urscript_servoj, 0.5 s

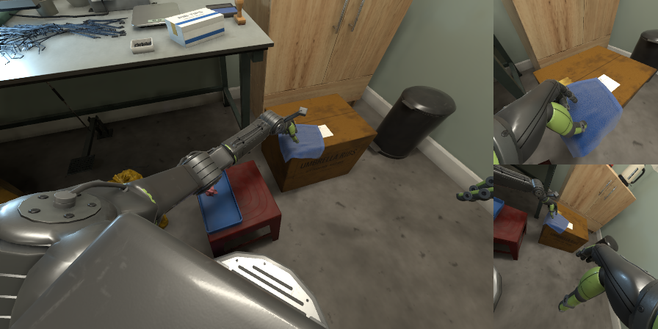R joints 100 84 -74 139 -89 75 -147, 343 -251 686, 0 0 -100, 91 41 0, 96, tips 15 -12 123, 21 106 124, 4 106 125, -13 107 122, -28 104 102. L joints 46 11 -32 51 24 -41 55, 703 123 397, 22 -51 -83, -91 -41 1, 27, tips 15 -17 125, 15 -76 126, 6 -43 75, -10 -40 66, -22 -39 60. Torso joints 22. Camera 86 33 982, 53 28 -80, 46 -89 0
servoj([1.7450, 1.4744, -1.2909, 2.4207, -1.5524, 1.3027, -2.5660]) # right
rq_move(0) # right
set_thumb([0.015, -0.012, 0.123]) # right
set_index([0.021, 0.106, 0.124]) # right
set_middle([0.004, 0.106, 0.125]) # right
set_ring([-0.013, 0.107, 0.122]) # right
set_little([-0.028, 0.104, 0.102]) # right
servoj([0.7951, 0.1874, -0.5599, 0.8954, 0.4266, -0.7192, 0.9637]) # left
rq_move(182) # left
set_thumb([0.015, -0.017, 0.125]) # left
set_index([0.015, -0.076, 0.126]) # left
set_middle([0.006, -0.043, 0.075]) # left
set_ring([-0.010, -0.040, 0.066]) # left
set_little([-0.022, -0.039, 0.060]) # left
set_torso([0.022])

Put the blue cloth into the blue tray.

servoj([0.8618, 0.1294, -0.5624, 0.6837, 0.4634, -0.6007, 0.8954]) # left
set_little([-0.021, -0.039, 0.060]) # left
